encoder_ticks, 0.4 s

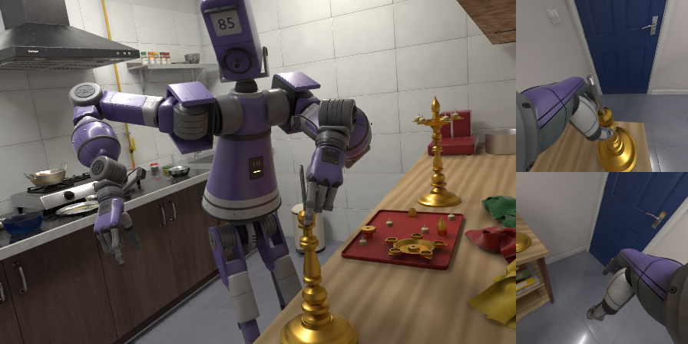R joints 78 134 -105 136 35 -18 80, 202 -456 172, 15 21 -97, 82 -57 0, 52, tips 15 1 124, 15 93 125, 7 43 75, -10 40 66. L joints 78 -5 -44 69 49 -76 21, 546 -169 264, -20 -29 -94, -81 58 0, 30, tips 15 -16 124, 15 -78 125, 6 -44 74, -10 -40 66. Torso joints 502. Base. Camera 1151 -591 505, -86 46 -19, 49 86 -12
2934,3575,850,3596,2447,1838,2957,52,15,1,124,15,93,125,7,43,75,-10,40,66,2938,1996,1548,2831,2604,1185,2291,30,15,-16,124,15,-78,125,6,-44,74,-10,-40,66,502,0,0,2048

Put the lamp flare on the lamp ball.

2933,3577,852,3597,2448,1840,2957,52,15,1,125,15,93,125,7,43,75,-10,40,66,2975,2075,1555,2859,2684,1159,2269,29,15,-15,124,15,-78,125,6,-44,74,-10,-40,65,502,0,0,2048
